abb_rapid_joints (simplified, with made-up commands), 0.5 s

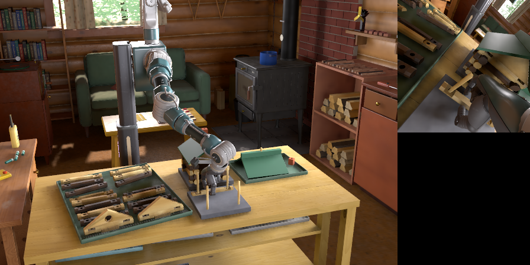R joints -20 72 10 41 101 -100 -151, 173 -661 17, -2 -6 -100, -14 99 -6, 15, tips 18 25 107, 18 67 107, 6 44 66, -10 42 58, -22 41 53. Torso joints 735. Base. Camera -157 -2134 810, 18 92 -34, 98 -20 -2
MoveAbsJ [-19.9,71.9,9.8,41.5,100.8,-100.1,-151.1], v10, fine, tool0;
g_MoveTo 14.9;
Set_thumb [17.5,25.4,106.7];
Set_index [17.8,66.8,107.2];
Set_middle [6.3,43.7,65.8];
Set_ring [-10.4,42.4,58.2];
Set_little [-22.0,40.7,52.7];
Set_torso [735.1];
Set_base [0.0,0.0,0.0];

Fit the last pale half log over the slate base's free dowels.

MoveAbsJ [-19.5,72.0,9.6,41.3,100.7,-100.3,-151.2], v10, fine, tool0;
g_MoveTo 14.4;
Set_thumb [17.5,25.9,106.8];
Set_index [17.7,67.5,107.2];
Set_middle [6.3,43.4,73.4];
Set_ring [-9.9,40.3,63.8];
Set_little [-21.4,38.9,58.5];
